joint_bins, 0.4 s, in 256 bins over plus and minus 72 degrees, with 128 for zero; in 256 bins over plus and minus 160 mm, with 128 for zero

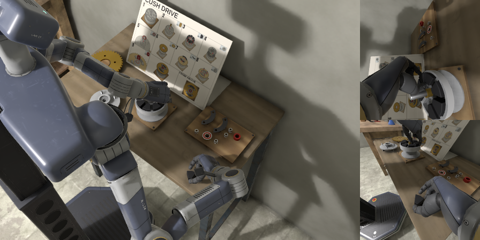R joints 99 48 -97 85 95 -83 -50, 315 -290 28, -38 37 -85, 69 72 0, 22, tips 15 21 124, 15 73 125, 6 44 74, -10 40 66, -21 39 59. L joints 21 45 -96 107 2 -82 25, 426 -17 89, 39 34 -86, -65 76 1, 13, tips 15 -28 124, 15 -66 125, 7 -45 63, -10 -42 56, -22 -42 51. Torso joints 661. Base. Camera -115 -685 1226, 39 40 -83, 72 -69 0

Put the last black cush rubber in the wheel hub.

128 128 128 128 128 128 128 39 128 132 128 128 124 128 128 128 128 128 128 128 128 128 128 128 128 128 128 128 128 128 34 127 138 130 126 120 130 128 128 128 128 128 128 128 128 128 128 128 128 128
